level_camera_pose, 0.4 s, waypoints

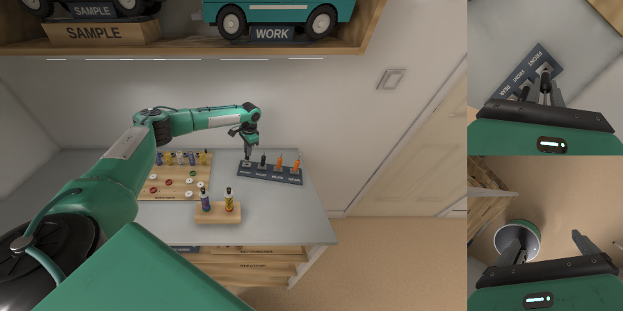R 551 517 6, 0 100 0, 86 0 -51, 110. L 67 553 650, 0 100 0, -39 1 92, 20. Base. Head 31 41. Camera 661, 0 66 75, 100 0 0
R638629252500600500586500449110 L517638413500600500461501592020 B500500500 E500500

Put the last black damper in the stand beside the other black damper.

L516639412500600500460500592000 E499500
